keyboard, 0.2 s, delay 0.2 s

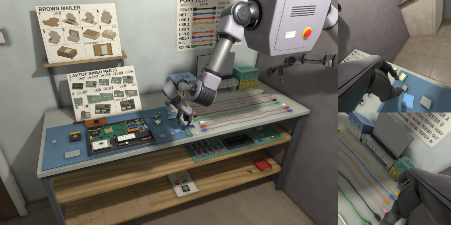R 725 642 1519, 0 100 0, -58 0 81, 96, tips 15 -12 123, 26 105 124, 5 106 125, -16 106 122, -40 102 103. L 86 760 1129, -7 100 -7, -98 -6 20, 9, tips 15 -30 124, 22 -64 126, 5 -43 75, -11 -40 66, -27 -38 59. Base. Camera 814, 0 52 86, 100 0 0

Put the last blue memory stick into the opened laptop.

L> d6 w11 i1 q11 j1
